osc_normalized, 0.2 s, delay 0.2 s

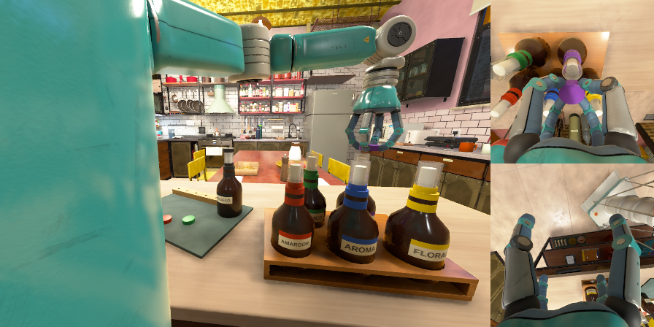R 306 -297 304, 0 0 -100, 0 100 0, 126, tips 0 -73 123, 72 0 123, 0 72 123, -72 0 123. L 575 259 258, 0 0 -100, 99 11 0, 30, tips 0 21 121, 22 0 121, 0 -22 122, -22 0 121. Base. Head 59 12. Camera 125 80 295, 51 84 -20, 86 -52 0

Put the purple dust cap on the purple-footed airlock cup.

[0.000, 0.000, 0.000, 0.000, 0.000, 0.000, -1.00, 0.000, 0.000, 0.000, 0.000, 0.000, 0.000, 0.000, 0.000, 0.000, 0.000, 0.000, 0.000, 0.031, 0.042, -0.011, 0.000, 0.000, 0.000, 0.76, 0.000, 0.000, 0.000, 0.000, 0.000, 0.000, 0.000, 0.000, 0.000, 0.000, 0.000, 0.000, 0.000, 0.000, 0.000, 0.000, 0.000]
